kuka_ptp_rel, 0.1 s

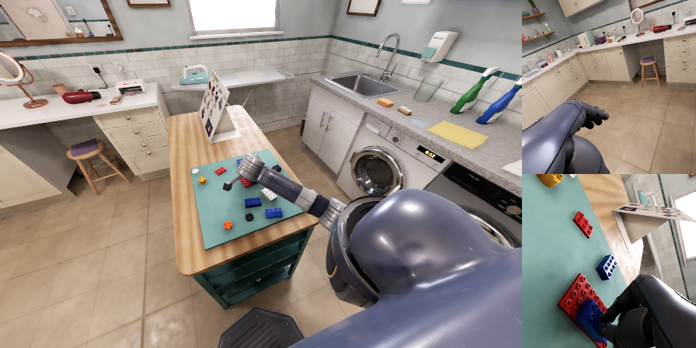R joints 51 46 -72 97 4 -85 22, 549 -315 53, 1 -46 -89, 100 -7 5, 0, tips 14 40 124, 17 50 125, 7 43 72, -10 40 64, -21 39 58. L joints -37 -58 133 139 96 -89 27, 233 390 245, 35 -17 -92, -79 -58 -19, 96, tips 15 12 123, 21 -106 124, 4 -106 125, -13 -107 122, -28 -104 102. Torso joints 588. Base. Head -33 45. Camera 99 -44 592, 59 -39 -71, -55 -84 0

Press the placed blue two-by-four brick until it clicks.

R: PTP_REL {A1 0.10, A2 -0.46, A3 -0.32, A4 -0.43, A5 -0.43, A6 0.63, A7 0.17}
R: SET_thumb({thumb_x 0.1, thumb_y 1.2, thumb_z -0.4})
R: SET_index({index_x 0.5, index_y -1.2, index_z -0.2})
R: SET_middle({middle_x 0.0, middle_y 0.0, middle_z -1.2})
R: SET_little({little_x -0.2, little_y 0.0, little_z -1.2})
L: PTP_REL {A1 -0.12, A2 -0.11, A3 0.00, A4 0.07, A5 -0.06, A6 0.05, A7 0.19}
